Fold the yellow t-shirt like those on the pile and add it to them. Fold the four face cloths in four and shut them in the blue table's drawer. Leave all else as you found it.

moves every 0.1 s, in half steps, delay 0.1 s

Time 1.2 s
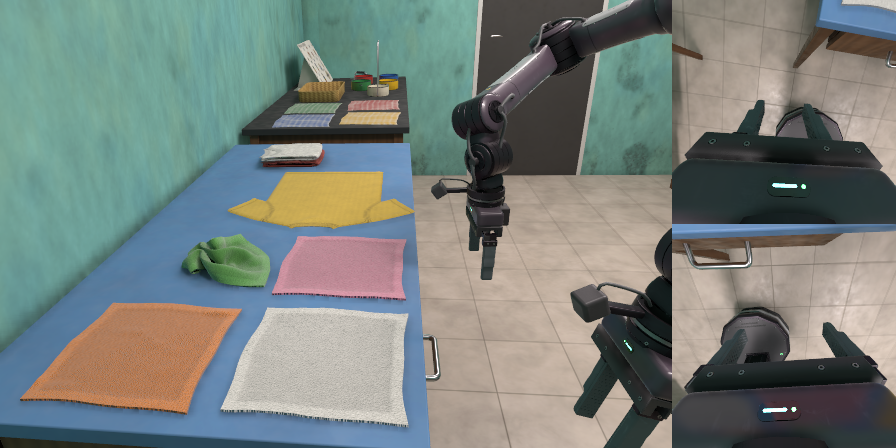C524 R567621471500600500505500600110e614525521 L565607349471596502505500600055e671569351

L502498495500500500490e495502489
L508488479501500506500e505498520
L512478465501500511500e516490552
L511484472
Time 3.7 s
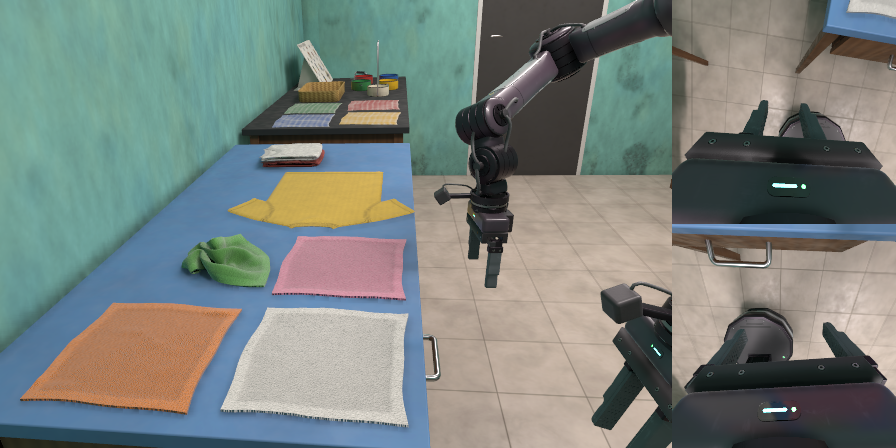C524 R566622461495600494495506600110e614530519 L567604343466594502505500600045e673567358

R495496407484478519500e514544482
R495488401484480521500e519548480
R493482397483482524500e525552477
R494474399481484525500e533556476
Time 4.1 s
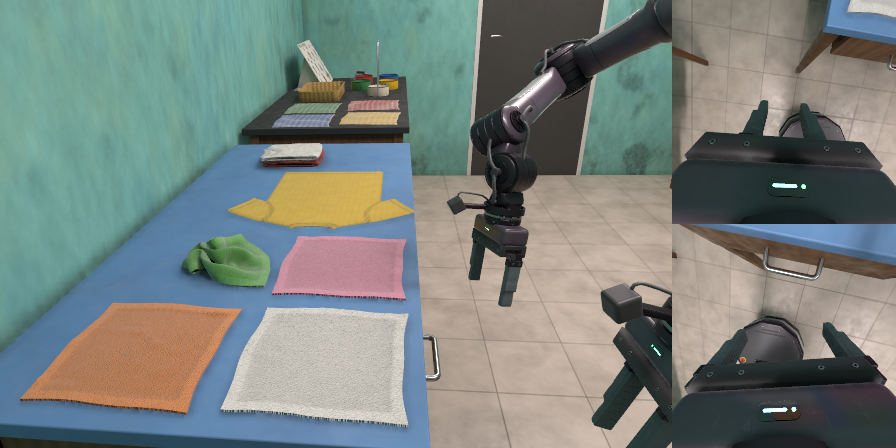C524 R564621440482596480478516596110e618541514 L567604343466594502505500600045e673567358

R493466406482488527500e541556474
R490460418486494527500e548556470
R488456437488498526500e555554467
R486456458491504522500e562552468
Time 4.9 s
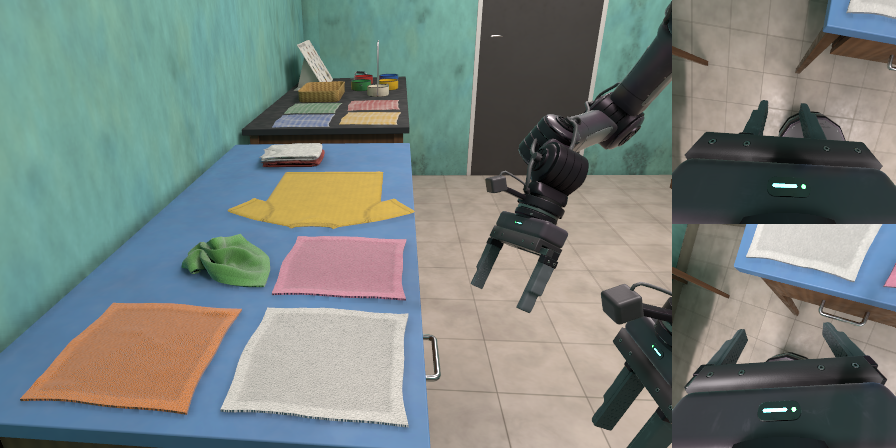C524 R559605418453582468472520594110e644562500 L567604343466594502505500600045e673567358

R504488556511522504500e578520467
R512496567513522498500e574512469
R520502575513520494500e571506473
R527506576512520492500e564502476
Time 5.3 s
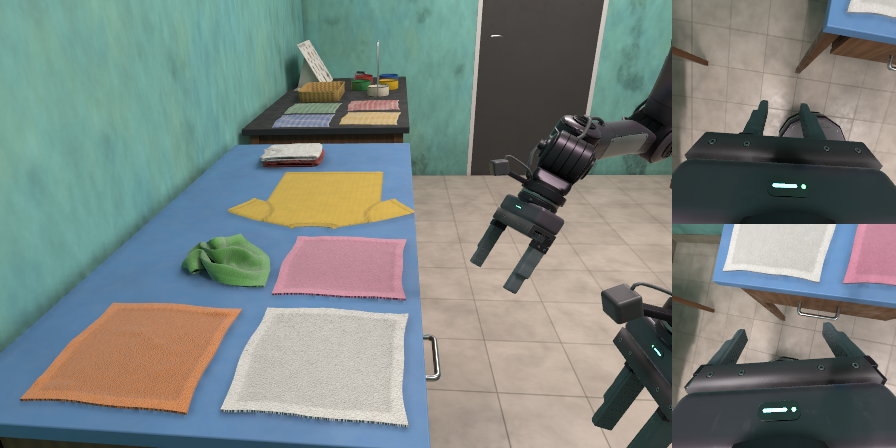C524 R560603432448584482487513598110e662565493 L567604343466594502505500600045e673567358

R532508571513518489500e557498480
R533510564513514489500e547494482
R531508556511512490500e540494487
R529508546509510491500e531494492
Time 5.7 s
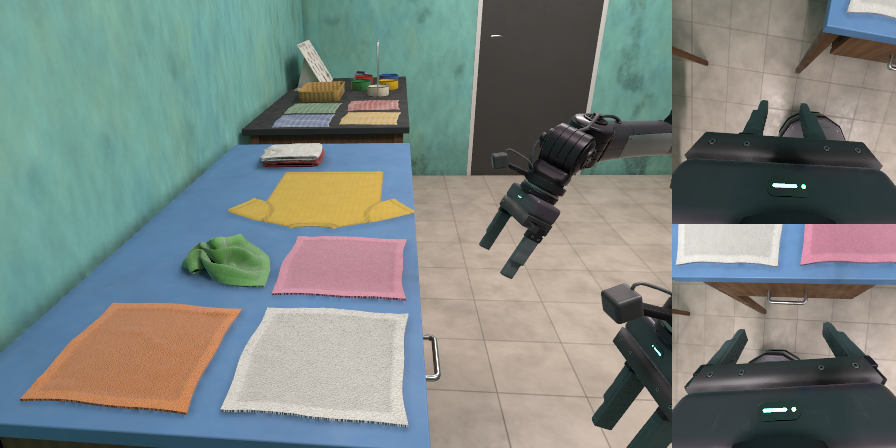C524 R567606447454589496500504600110e674564488 L567604343466594502505500600045e673567358

R524506533505508493500e522494494
R517502521505506496500e513496498
R507500510e504500500
Re498500501
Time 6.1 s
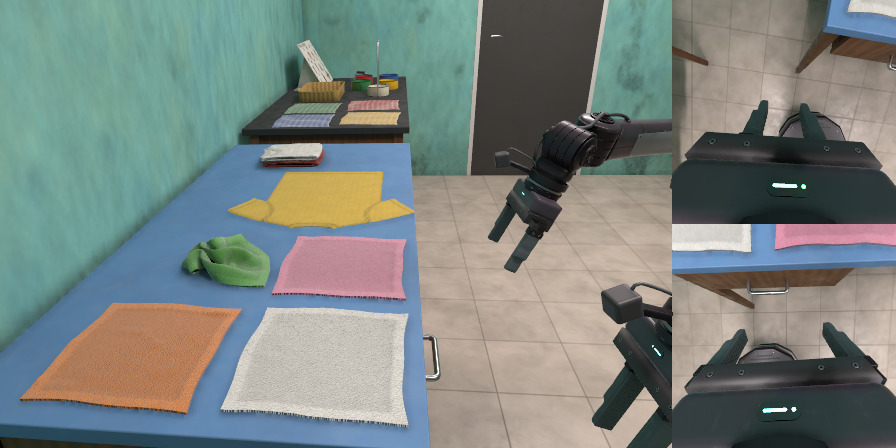C524 R572607454458591502505500600110e677564487 L567604343466594502505500600045e673568358

hold
hold
hold
hold
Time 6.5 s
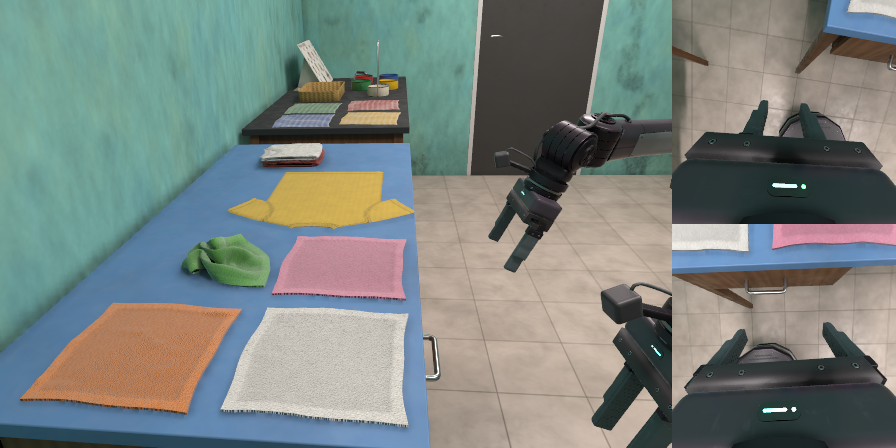C524 R571607454458591502505500600110e677564487 L567604343466594502505500600045e673567358

hold
R504498498
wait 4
R502498499
Le493504490
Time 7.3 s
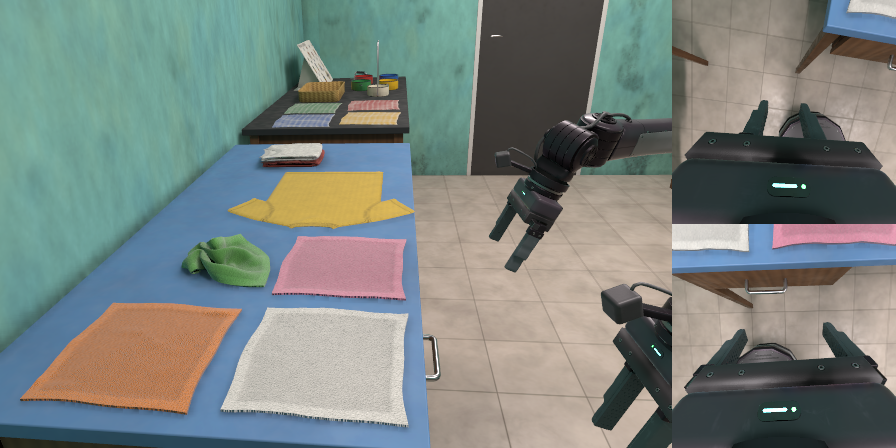C524 R572607454458591502505500600110e677563488 L567604343466594502505500600045e673567358

hold
Le491506486
hold
hold
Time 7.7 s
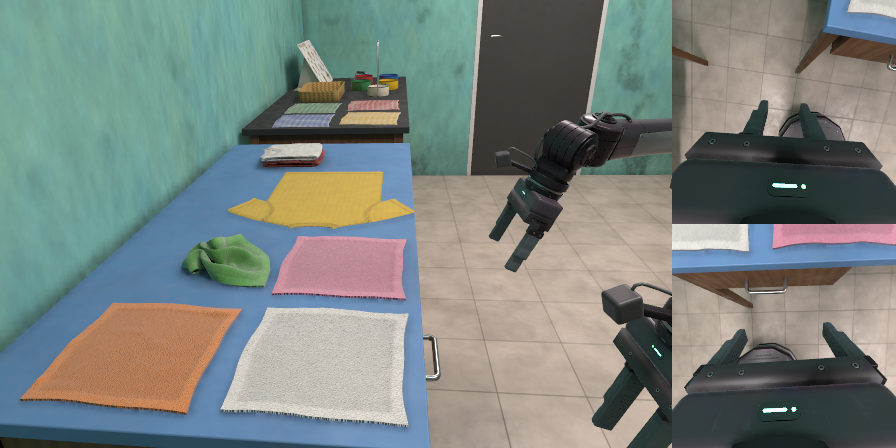C524 R572607454458591502505500600110e677564488 L567604343466594502505500600045e672568356

hold
hold
B501498500
B502493500
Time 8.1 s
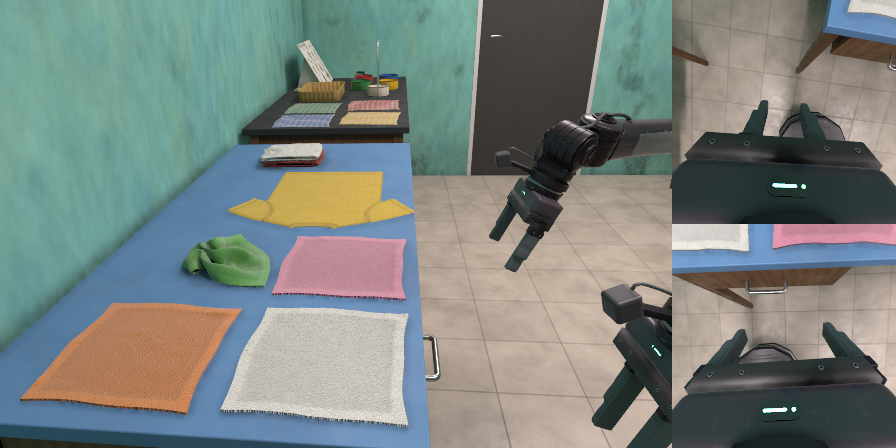C524 R572607454458591502505500600110e677564488 L567604343466594502505500600045e672568356

B504487500
B506482499
B507477499
B509472499
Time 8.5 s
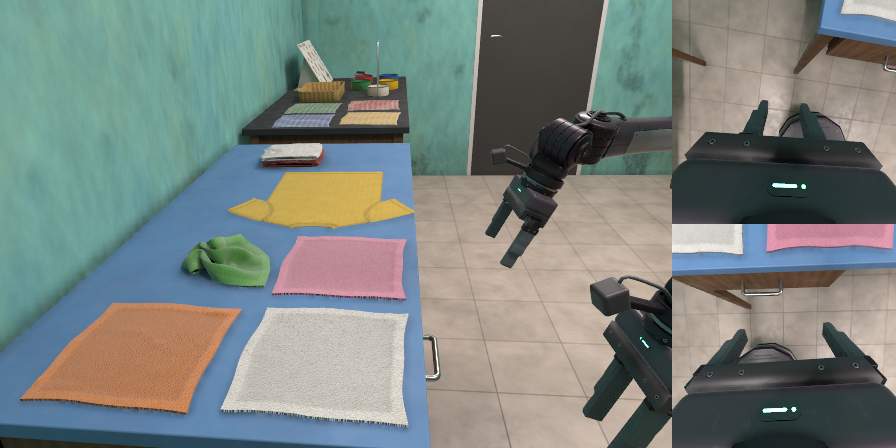C524 R570607460458591502505500600110e675564496 L565604350466594502506500600045e669568364

B510467499
B512462498
B513457498
B515454498
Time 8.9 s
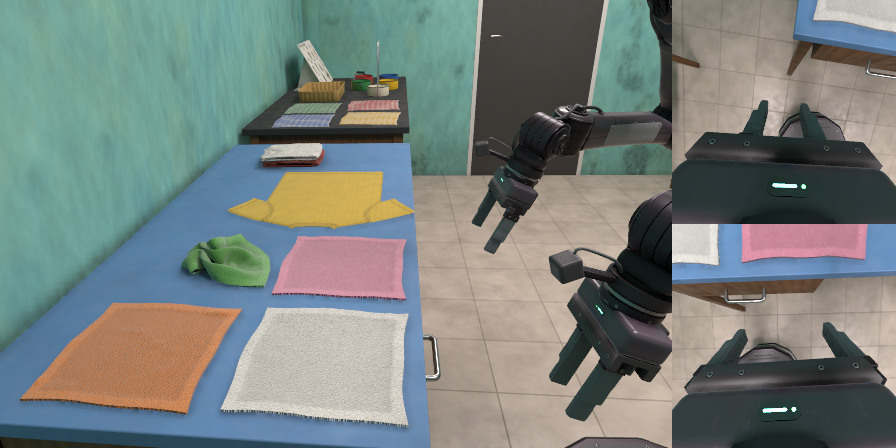C524 R566607476458591503506500600110e671564512 L561604365466594502506500600045e665568380

B516450499
B517446498
B517443498
B518441498
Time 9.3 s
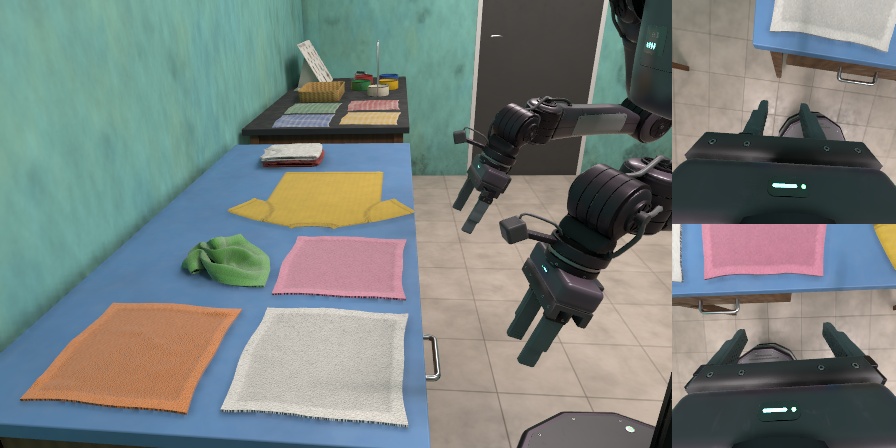C524 R561607499458591503506500600110e666564536 L555604389466594502506500600045e659568404

B519438498
B520435498
B521434498
B521433497
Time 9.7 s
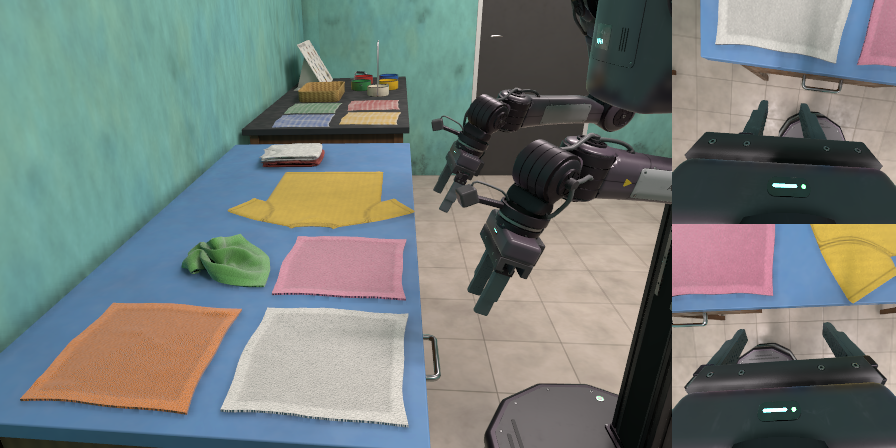C524 R554607528458591503507500600110e660564565 L548604418466594502507500600045e652568433

B521433497
B521432498
B521432498
B521432497
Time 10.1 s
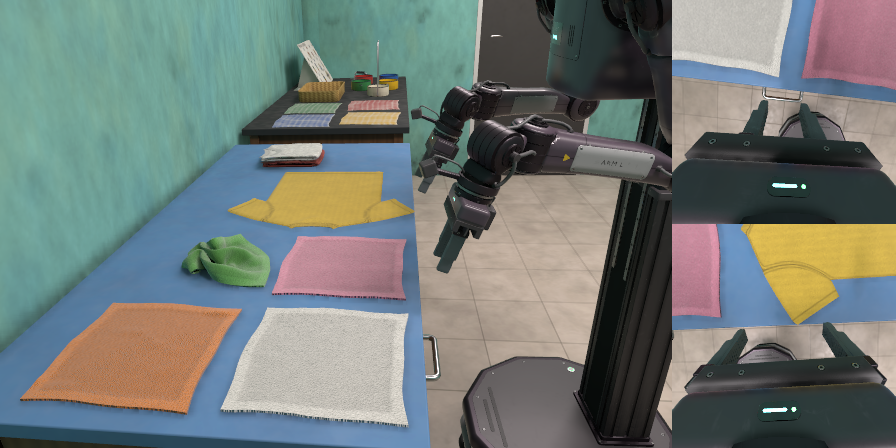C524 R547607560458591503508500600110e653564595 L540604450466594503508500600045e644568463

B521433497
B521435498
B520437498
B519439498
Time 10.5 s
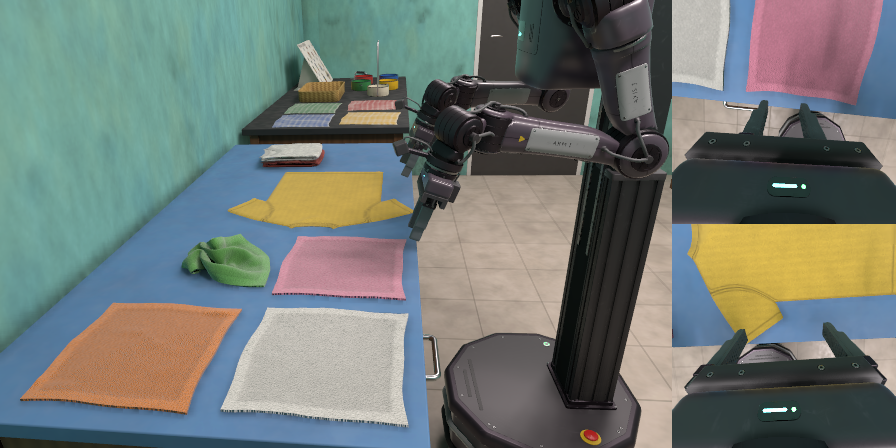C524 R541607591458591503508500600110e647564625 L532604481466594503509500600045e637568493

B518441498
B517444498
B516448498
B515451498
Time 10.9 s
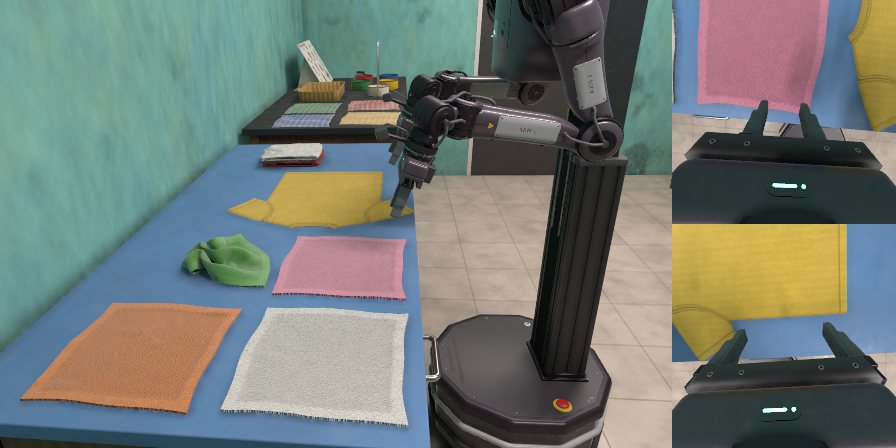C524 R536607617458591504509500600110e642563650 L527604507466594503509500600045e631568518

B514455498
B513459499
B512464499
B510469499
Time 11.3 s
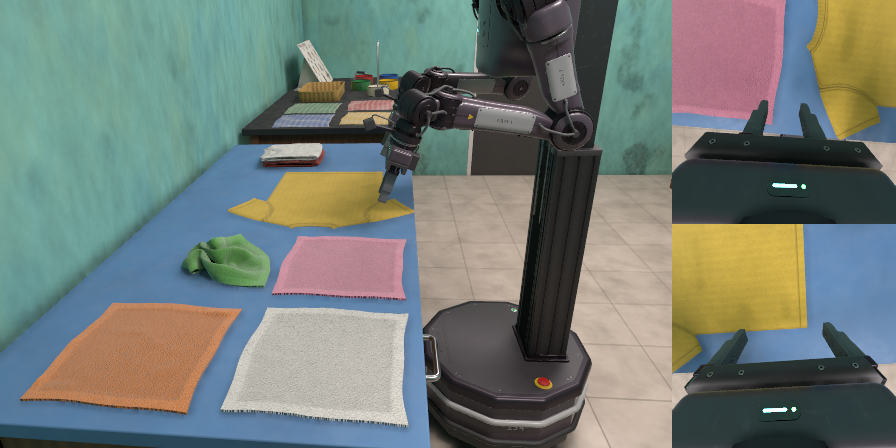C524 R532607638458591504509500600110e638563669 L522604528466594503510500600045e627568537

B508474499
B507479499
B505484499
B503489499
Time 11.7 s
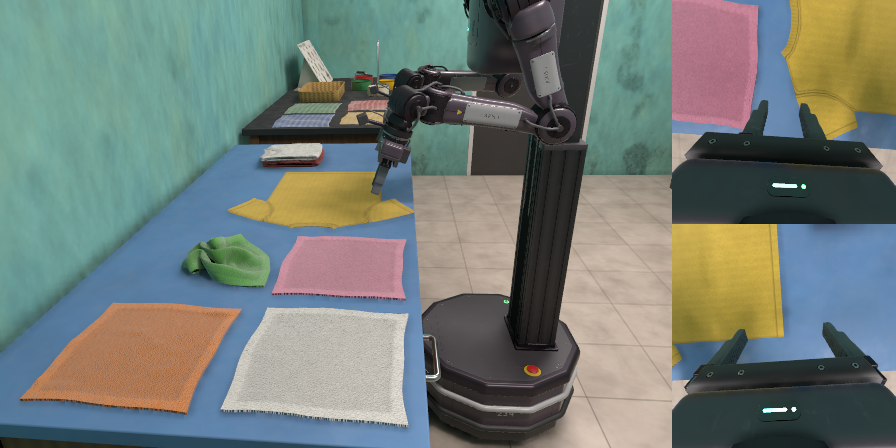C524 R529607649458591504510500600110e636563679 L519604539466594503510500599045e625568547

B502494500
hold
hold
hold
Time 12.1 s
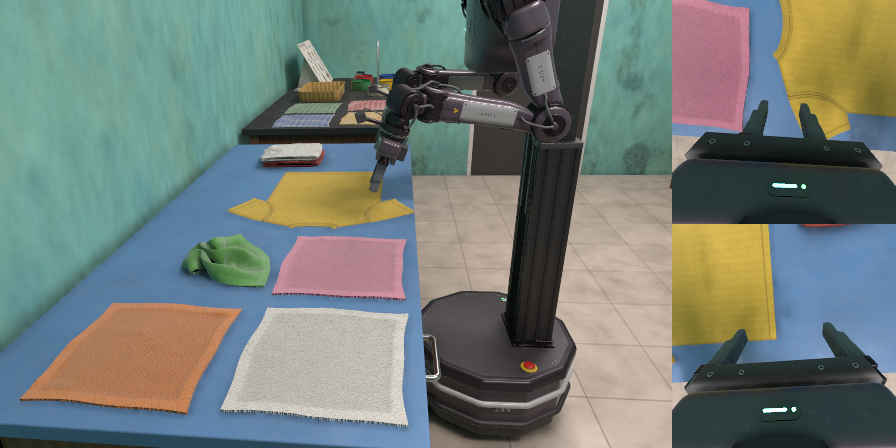C524 R529607651458591504510500600110e636563680 L519604541466594503510500599045e624568549

hold
hold
R501502486501500502489 L517500518501500502500
R499504469499500503472 L532504535500500504497
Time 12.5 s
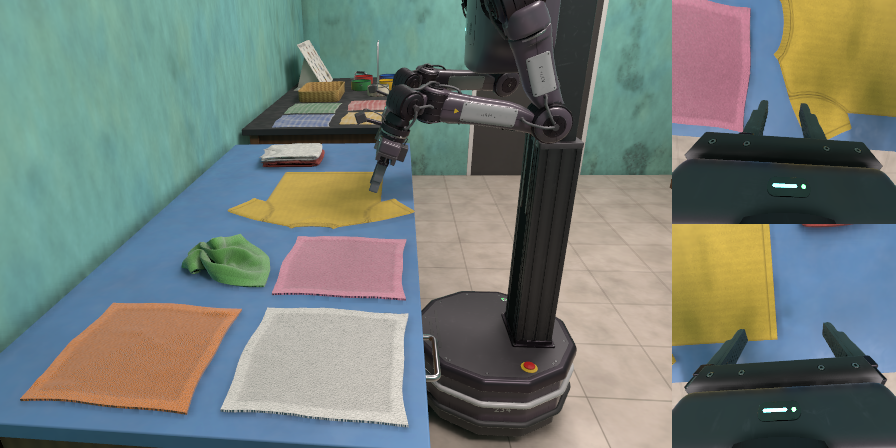C524 R529607651458591504510500600110e634563683 L519604542466594503510500600045e626568548

R500510462499500503500 L545508546499500507500
R501518456499500503460 L551516552502500508500
R501530459499500503467 L553526556503502510500
R501538463500500504465 L551534557501502511500
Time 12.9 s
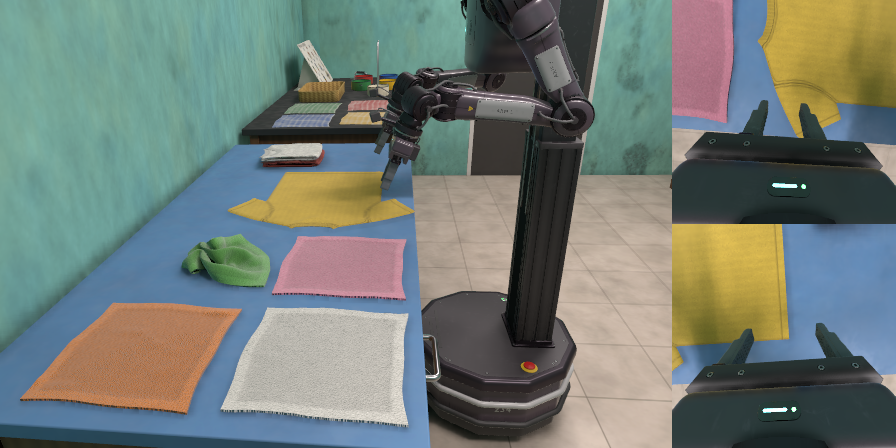C524 R529610642456590504510500599076e623560696 L529607552461592504510500599043e640560546

R502542474 L544544549500500509496
R500544484501500502482 L536554537502500508494
R502540487499500503500 L525554525502500508500e525476500
R503532494 L517548516501500506500e510492472
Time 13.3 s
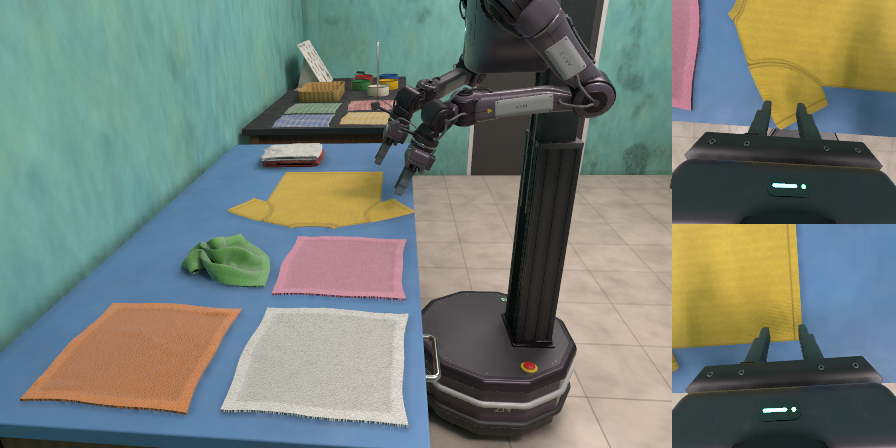C524 R528620637454589505511500599036e612557701 L538618562455589505510500599036e650552549

R503518496 L510528506e503500476
hold
L502500499
hold
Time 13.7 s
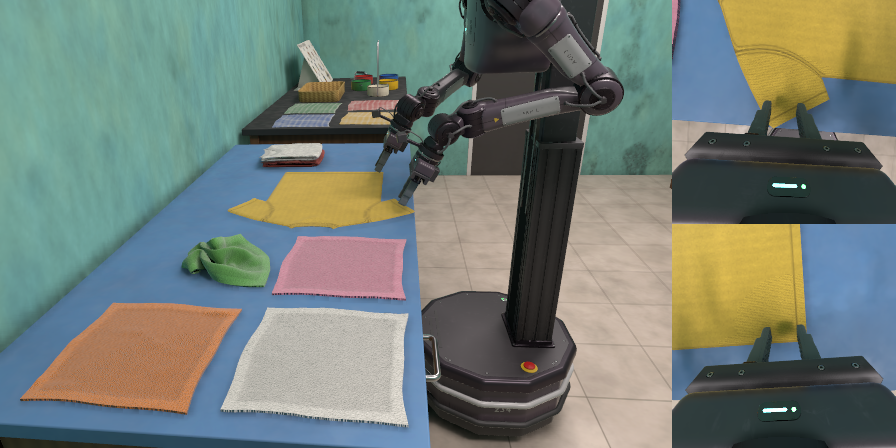C524 R528623637453588505510500599036e612558701 L539623564453588505510500599036e650552546

R504500498 L502500499
R503508496 L502506495
R503516496 L501514493
R503520496 L500518491
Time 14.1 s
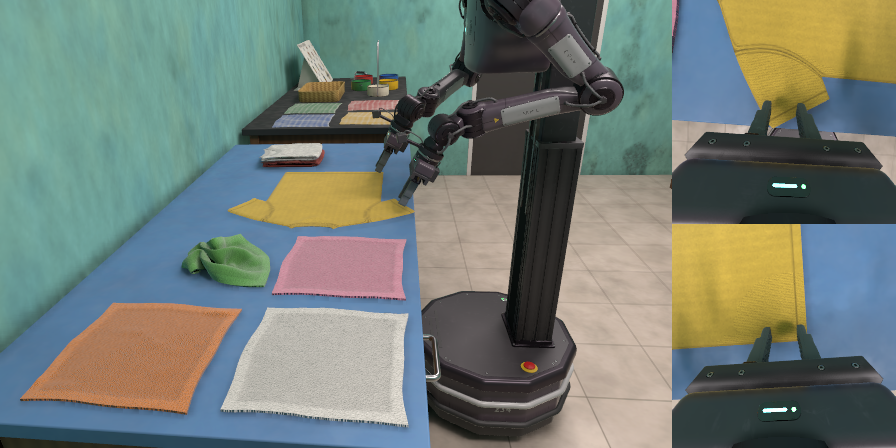C524 R528625637453588505510500599036e611558701 L539624563453588505511500599036e650552546

R504520495 L500518491
R504514498 L502512495
R504508498 L503506496
R502504499 L504504498
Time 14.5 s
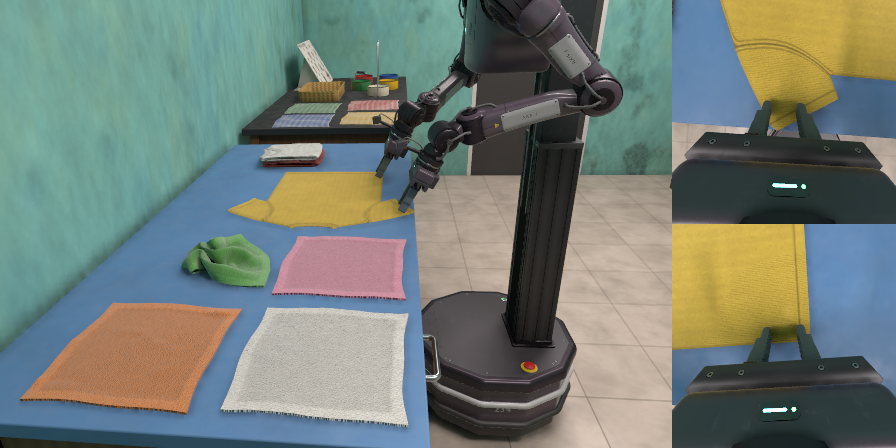C524 R529628636453588505511501599036e611558700 L539628562453588505511500599036e649552546

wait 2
L500500500
L500502500
hold
L502504499
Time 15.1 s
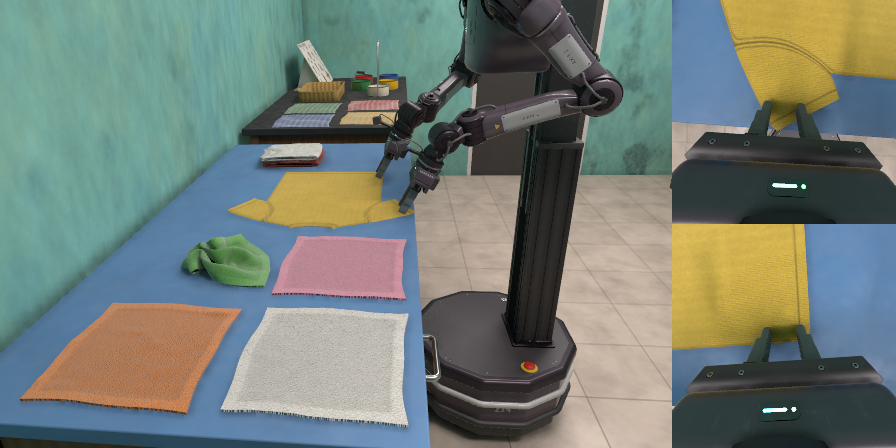C524 R529628636453588505510500599036e610558700 L539628562453588505511500599036e649553546

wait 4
R502504499500500500492 L502504499500500500493
L501504502
R503502496500500500490 L501504502499500498490
R503504496
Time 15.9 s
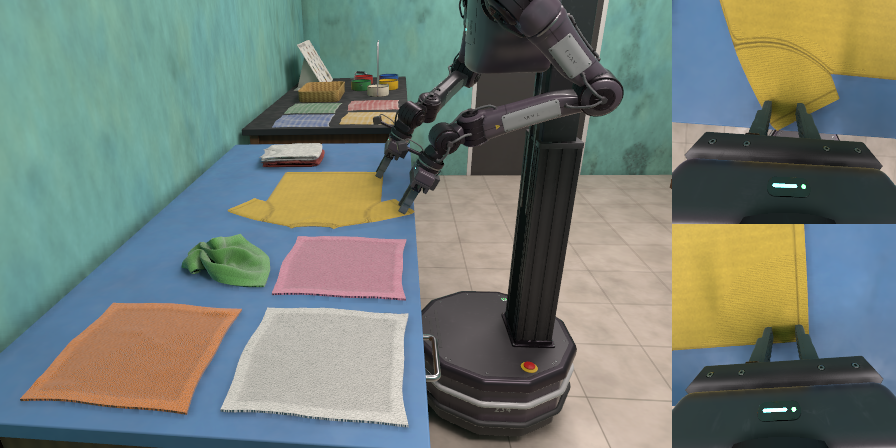C524 R529628636453588505511501599026e610558701 L539628562453588505511500599026e649553546

R501504497502500499492 L503504501500500500492
R503504496
R503504496500500500496 L503504501500500500496
R503504496 L501504502
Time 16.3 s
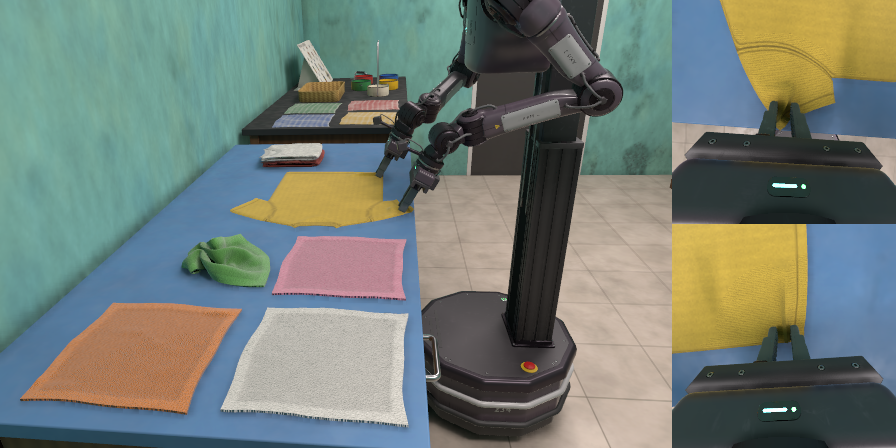C524 R529628635453588505511500599014e609558700 L539628563453588505511500599014e649552546

R503502496499500498495 L501506502499500498495
hold
R501504497500500500497 L502504499500500500497
R502504495 L503506501
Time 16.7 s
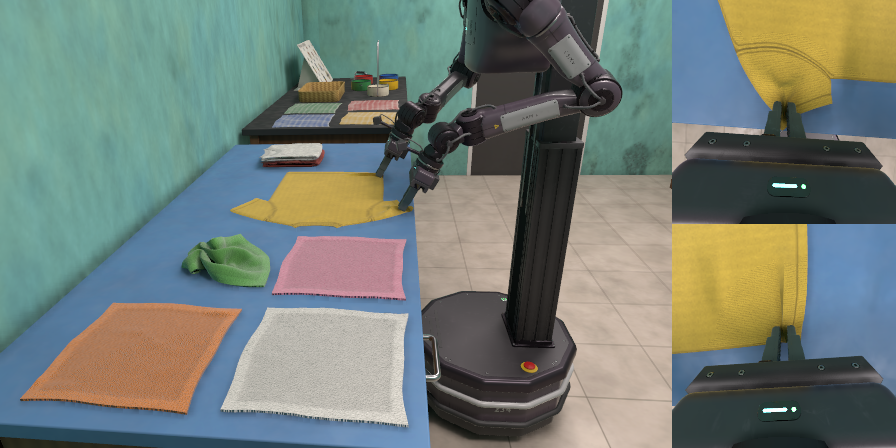C524 R529628635453588505511501599005e609559700 L539628563453588505511500599003e649553546

hold
L503506501
R501504497
hold
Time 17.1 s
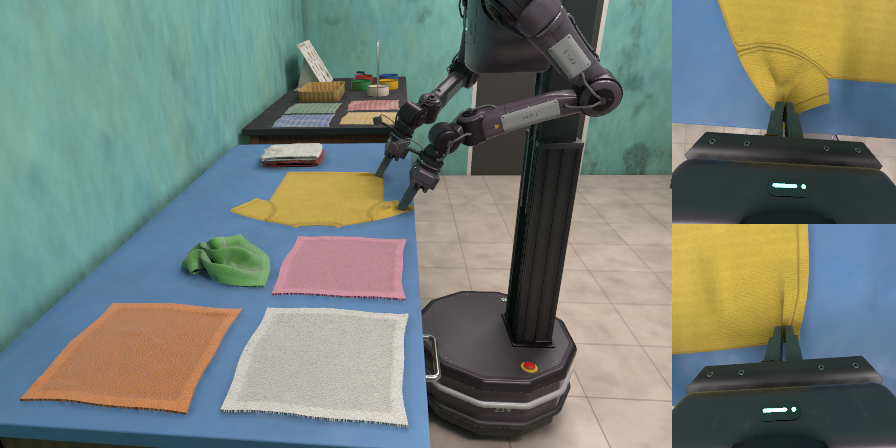C524 R529628634453588505511501599005e609559700 L539628564452588505511500599003e649553546

hold
hold
hold
L503508501
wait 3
Le492508464
Le484514427
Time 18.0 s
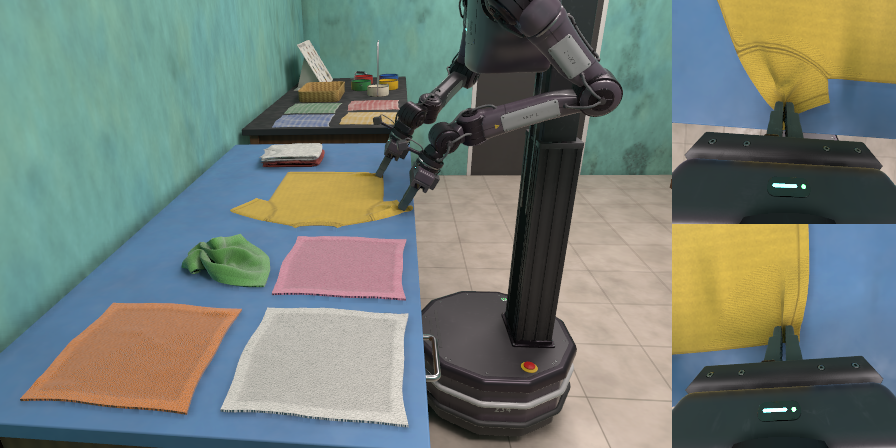C524 R529628634453588505511501599005e609559700 L539628564452588505510500599003e649553543

Le475516416
Le472512418
Le465510419
Le460506422
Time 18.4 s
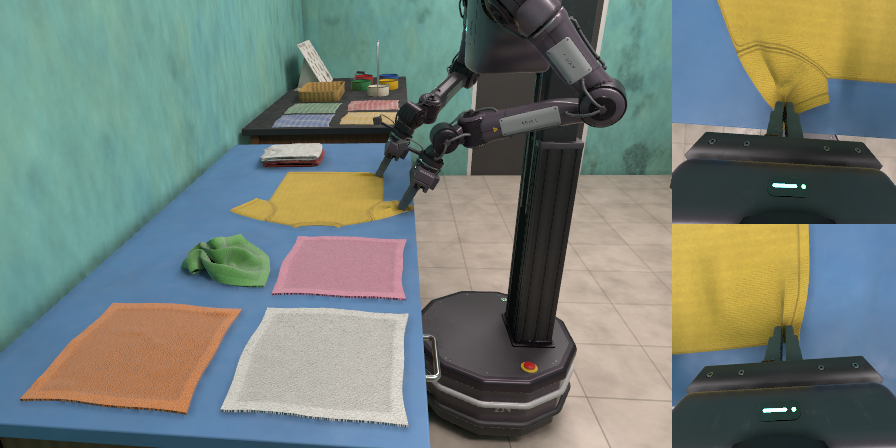C524 R528628634453588505511501599005e609559700 L539628564452588505511500599003e643555525

Le456504426
Le452502428
Le450500432
Le446496438
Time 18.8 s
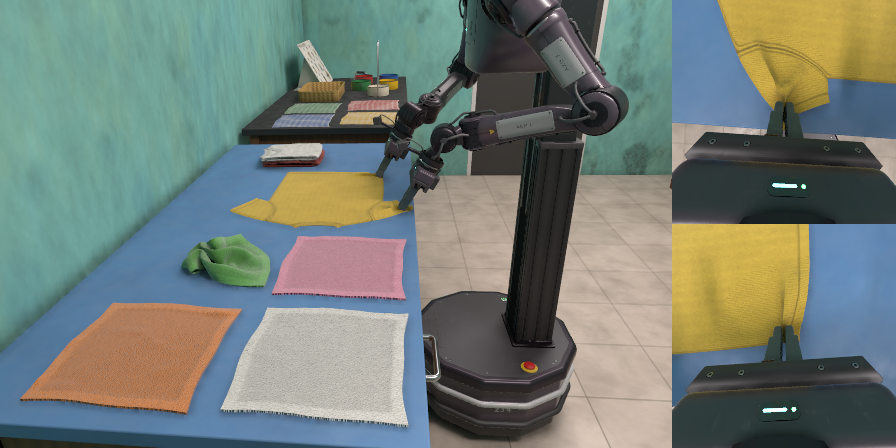C524 R528628634453588505511501599005e609559700 L539628564452588505510500599003e633556509

Le444494442
Le442492447
Le442490452
Le442488456
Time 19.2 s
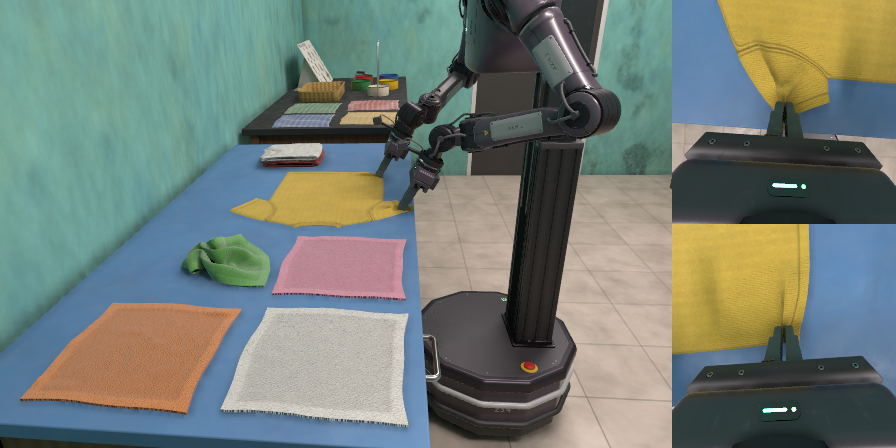C524 R528628634453588505511501599005e609559700 L539628564452588505510500599003e621554498

Le442488461
Le443488465
Le443486469
Le445484473
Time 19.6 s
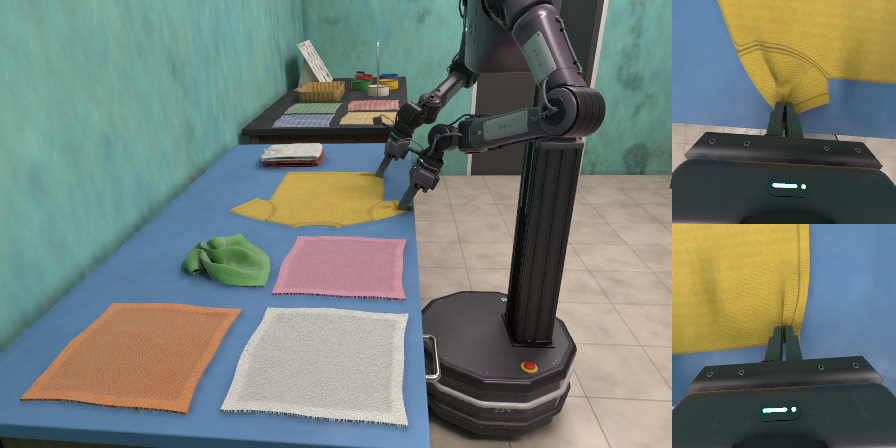C524 R528628634453588505511501599005e609559700 L539628564452588505510500599003e608551490

L502506499e452486478
R498498501 L493496499e470490487
R494492501 L485484501
R491488500 L479472502
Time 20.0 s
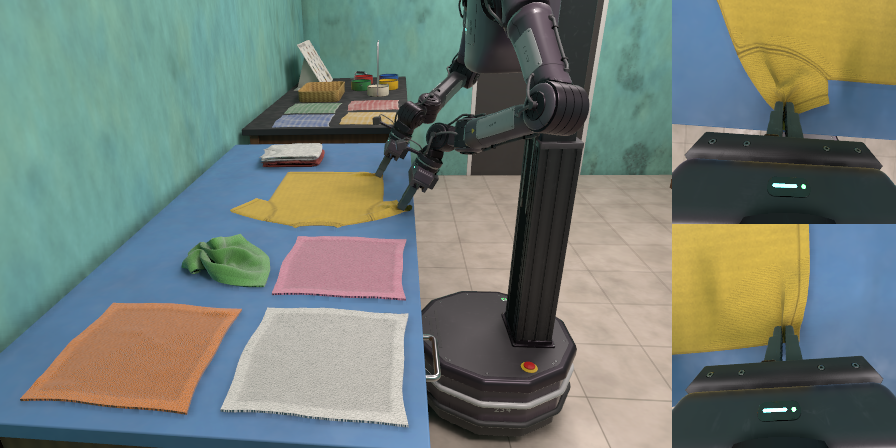C524 R527628634453588505511500599004e609559699 L537627564453588505510500599003e601549487

R492484502 L477466503
R490480503 L475464504
R488480502 L473462505
R487482500 L469462505
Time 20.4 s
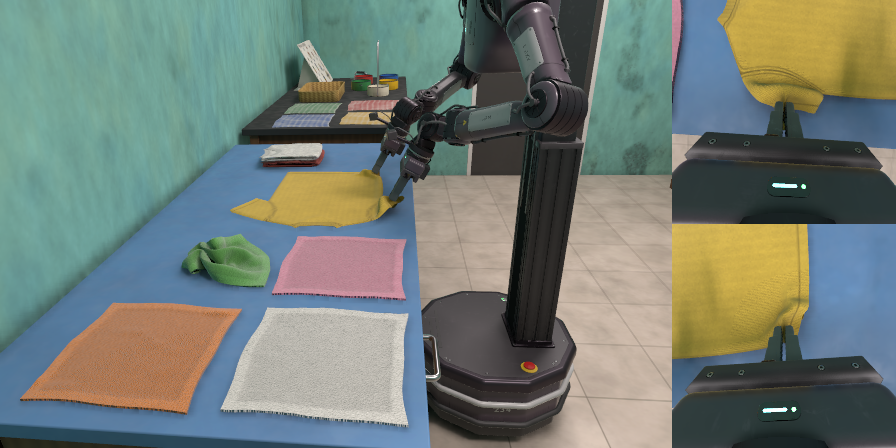C524 R525624635453588505511501599004e610560698 L531619564453588505510500599003e602549487

R485480501 L466462505
R483480502 L466460505
R485480501 L466460505499502498500
R485480501500500496500 L464462506500500496500
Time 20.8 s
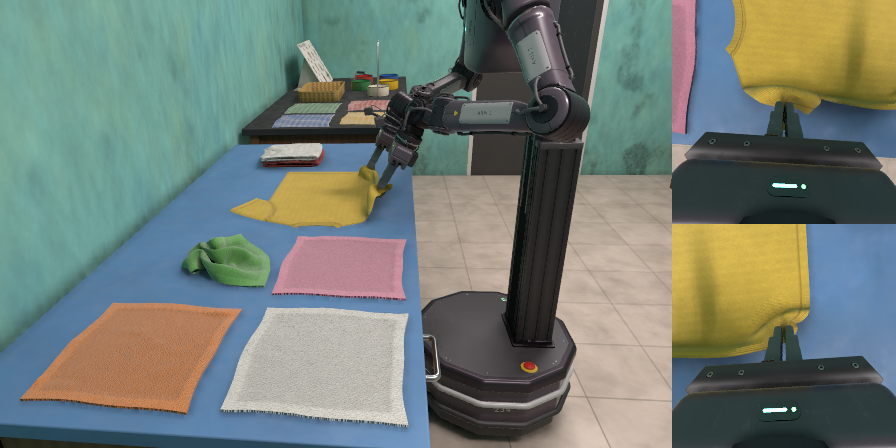C524 R521620635453588505511500599004e611561696 L523611565453588505511500599003e607555494

R483482502499500489500 L462464505500500491500
R481484503500500487500 L461468503499500489500
R481486503499500485500 L461474503498500488500
R480488504500500484500 L457476505497500486500
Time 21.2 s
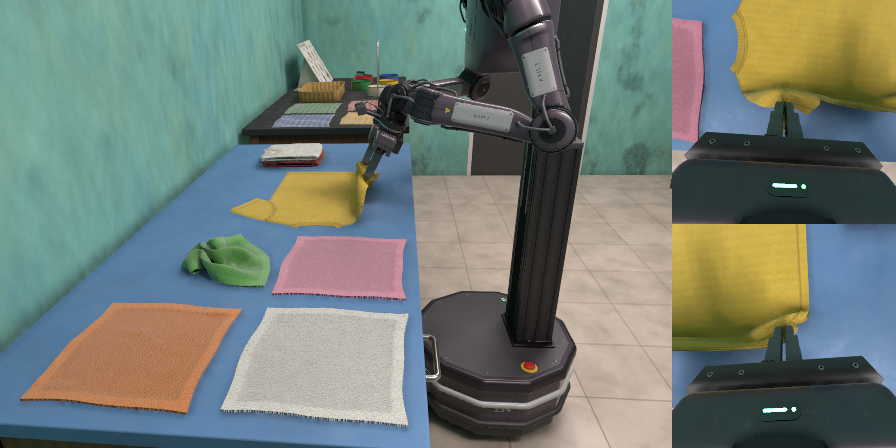C524 R517616635462592504511500599004e615569681 L514604566461592505511500599003e614569523

R481492503499500482500 L457480505497498486500
R481492503498500483500 L457486505500498487500
R482494501499500485500 L457492505500500487500
R481498503500500484500 L460496506497500486500
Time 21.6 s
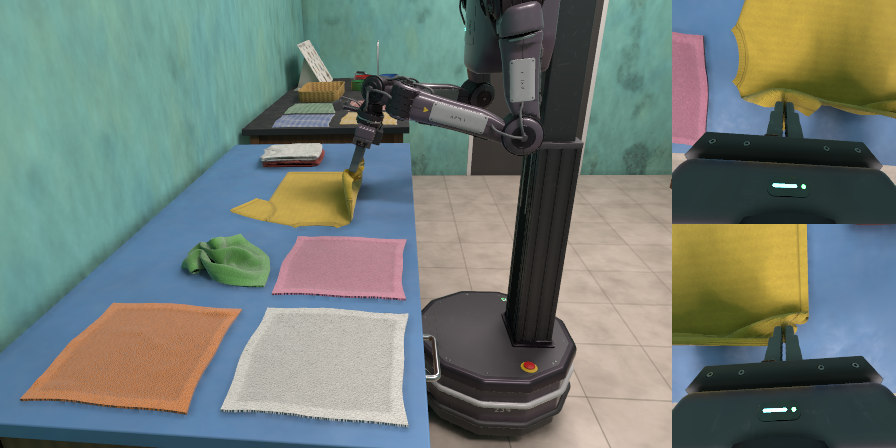C524 R512615636474597503510500599004e611573664 L505601567471596504511499599003e603573543

R481500503499500482500 L459502504497500486500
R480502501498500483500 L457508505498500488500
R480506501499502485500 L459512504500500487500
R483508502499502485500 L461518503500500487500
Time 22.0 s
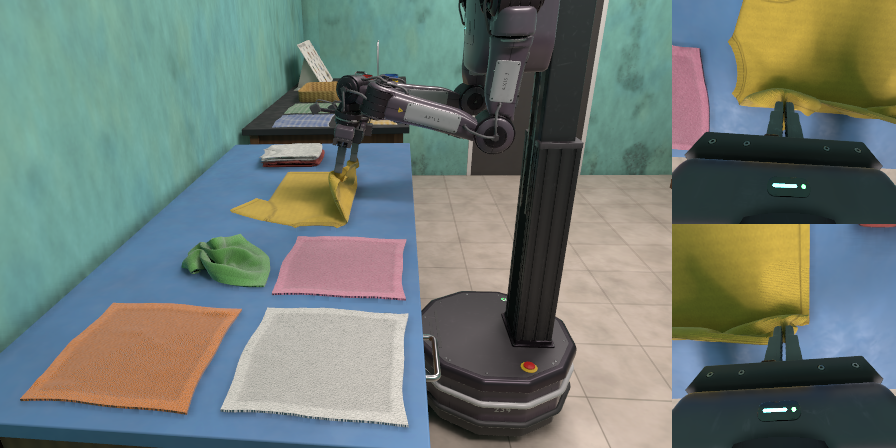C524 R508616637487599501511500599004e602573655 L495603568482598502511500599003e589573549

R485508501500500487500 L464518506499500489500
R493504499500500491500 L481510503499500494500
L496502500499500498500
hold
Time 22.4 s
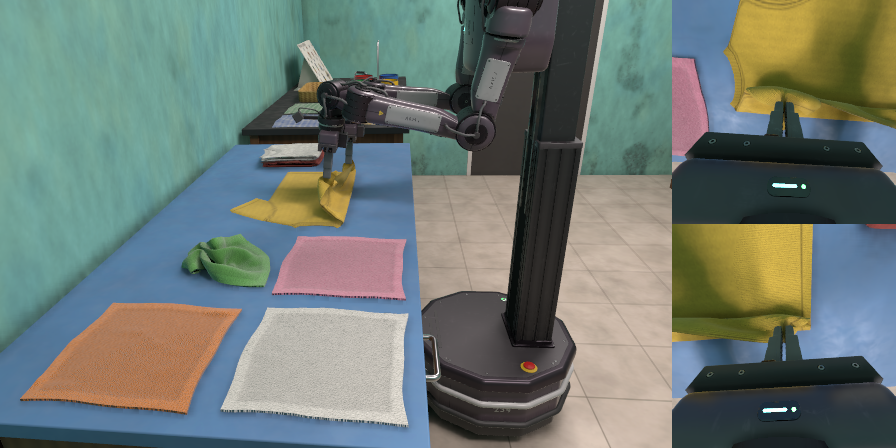C524 R505617637494600501511500599004e597573652 L490606569488599502511500599003e582572550

hold
hold
hold
R498500501
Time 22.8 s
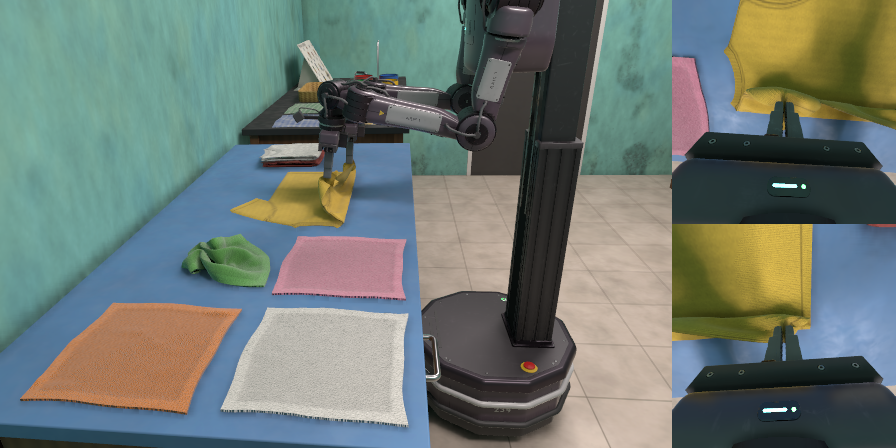C524 R505617637494600501511500599004e597573652 L490606569488599502511500599003e582572550

L501500502
R501498502
hold
hold
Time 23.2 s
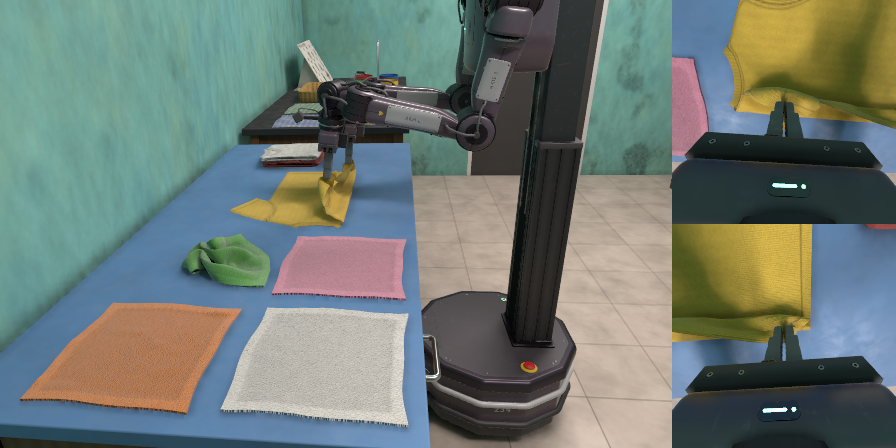C524 R505617637494600501511500599004e597573652 L490606569488599502511500599003e582572550

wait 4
R511498499 L517492498499500503500
R521498498499498503500 L534486495501500506500
R530498497 L549484494502500508500
R535498497501500502500 L554482494500500509500e554506498
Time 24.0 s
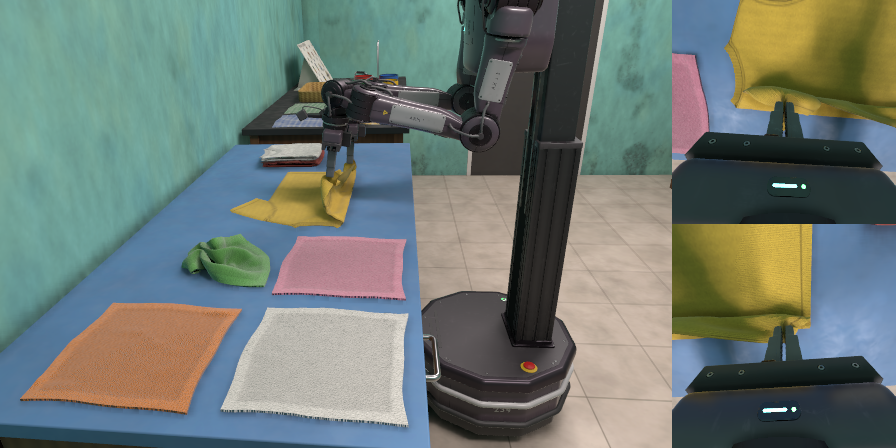C524 R508617637493600501510500599004e601573652 L494604569485599502511500599003e589573549

R534498495501500502500 L554480494500500509500e554504496
R532498496 L551482493500500509500e556502490
R528498497 L546484493502500508500e551500489
R523498497499500503500 L538486495501500506500e540498490
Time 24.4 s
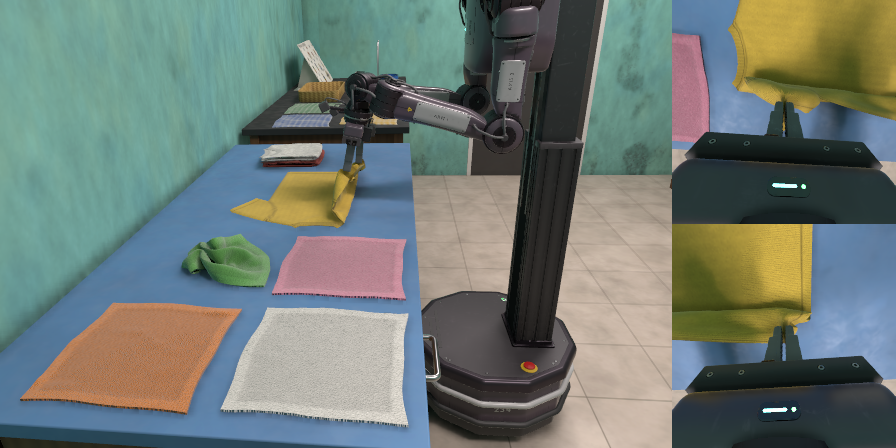C524 R515617636492600501510500599004e607574653 L506600567478597502511500599003e602573547

R515498499 L521492498
R504498500500500500500
R500500500
R500500500
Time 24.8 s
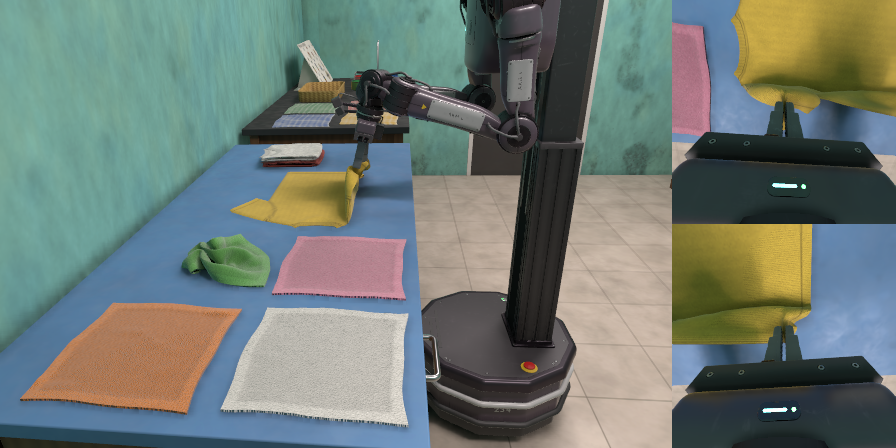C524 R517616636491600501510500599004e609574654 L509599567476597503511500599003e605573547

L503498501
hold
hold
hold
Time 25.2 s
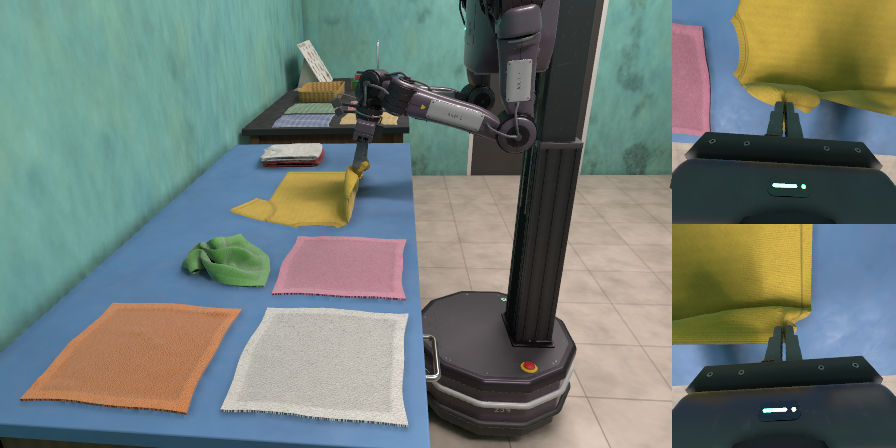C524 R517616636491600501510500599004e609574654 L509599567476597503511500599003e605573547

Le496500514
Le493500522
R498502501499502498500 L496506500501500497500
R496504502500502496500 L489514501499498494500
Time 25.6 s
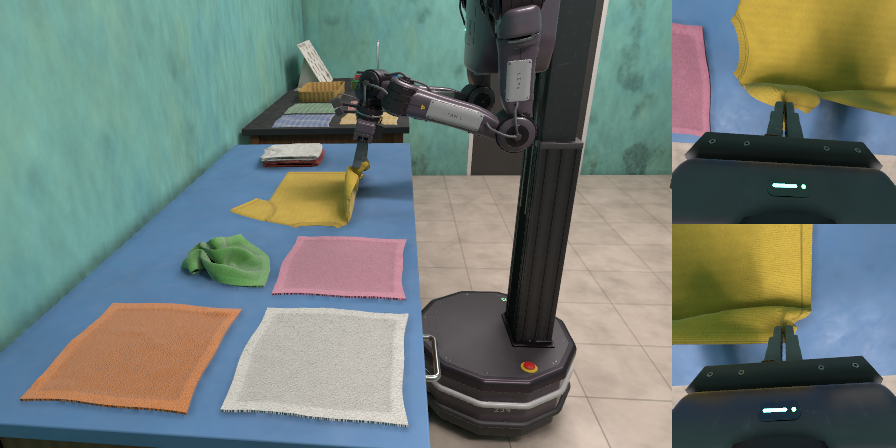C524 R517617636491600501510500599004e609574653 L509599567476597503511500599003e604573550

R494508501501500493500 L481520503499498489500
R492508502501500493500 L476524502499500489500
R492510502501500493500 L474526503498500488500
R491508500500500491500 L474526503497500486500
